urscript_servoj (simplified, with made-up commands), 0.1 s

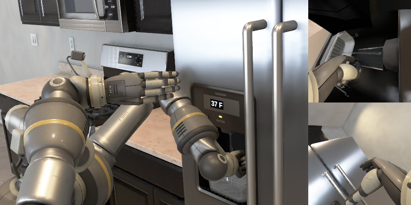R joints 134 18 -51 119 -129 87 -35, 445 103 1489, 34 93 -13, 93 -32 17, 81, tips 13 -10 103, 18 89 104, 3 90 105, -11 90 102, -24 88 86. L joints -8 134 12 122 -122 100 89, 536 480 1180, 57 80 17, 47 -49 74, 0, tips 27 -66 79, 24 -92 103, 4 -34 53, -8 -32 50, -18 -32 46. Torso joints 205. Camera 859 -698 1693, -45 85 -27, 89 45 -8
right: servoj([2.3444, 0.3173, -0.8857, 2.0685, -2.2599, 1.5168, -0.6136])
right: rq_move(0)
right: set_thumb([0.013, -0.010, 0.103])
right: set_index([0.018, 0.089, 0.104])
right: set_middle([0.003, 0.090, 0.105])
right: set_ring([-0.011, 0.090, 0.102])
right: set_little([-0.024, 0.088, 0.086])
left: servoj([-0.1477, 2.3428, 0.2138, 2.1282, -2.1207, 1.7505, 1.5559])
left: rq_move(255)
left: set_thumb([0.027, -0.066, 0.079])
left: set_index([0.024, -0.092, 0.103])
left: set_middle([0.004, -0.034, 0.053])
left: set_ring([-0.008, -0.032, 0.050])
left: set_little([-0.018, -0.032, 0.046])
set_torso([0.205])

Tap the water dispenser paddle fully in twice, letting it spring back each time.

right: servoj([2.3459, 0.3144, -0.8871, 2.0665, -2.2609, 1.5172, -0.6132])
left: servoj([-0.1434, 2.3563, 0.2203, 2.1897, -2.1318, 1.7805, 1.5946])
left: set_index([0.026, -0.092, 0.102])
left: set_middle([0.004, -0.034, 0.054])
left: set_ring([-0.009, -0.032, 0.050])
